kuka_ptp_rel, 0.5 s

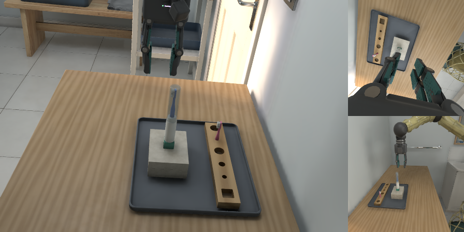R joints 126 17 57 93 -55 -72 -34, 752 35 273, -1 0 -100, -100 -6 1, 38. Torso joints 612. Base. Camera 770 -595 582, 3 82 -57, 99 4 10

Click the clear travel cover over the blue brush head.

PTP_REL {A1 2.24, A2 1.60, A3 -0.19, A4 3.74, A5 0.53, A6 0.37, A7 1.34}
